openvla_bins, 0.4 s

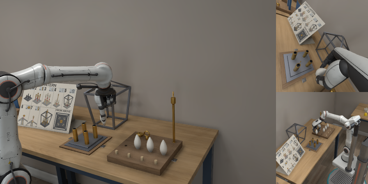R -182 124 1400, 7 95 30, -15 -29 95, 15, tips 21 40 176, 22 90 178, 9 63 89, -14 60 80, -31 60 72. Base. Camera 680, -6 -95 -31

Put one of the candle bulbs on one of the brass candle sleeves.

80 121 160 125 75 111 1 128 128 128 128 128 128 128 128 128 128 128 128 128 128 128 128 128 128
